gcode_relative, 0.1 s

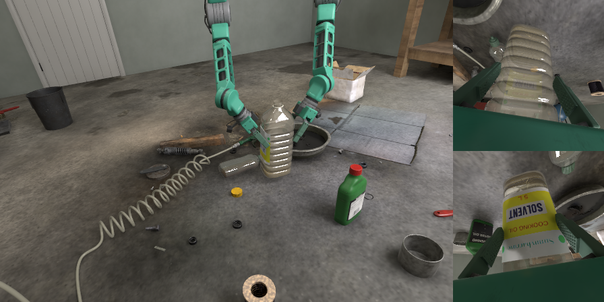R 239 -131 213, 2 56 -83, -100 -1 -3, 102. L 227 2 208, 7 -56 -83, 100 1 7, 104. Base. Camera 1233 -409 772, -86 10 -51, 17 98 -9

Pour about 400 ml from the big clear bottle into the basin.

T1 G91 G1 X0.0 Y0.0 Z0.0 A0.0 B0.0 C0.0 S99.0
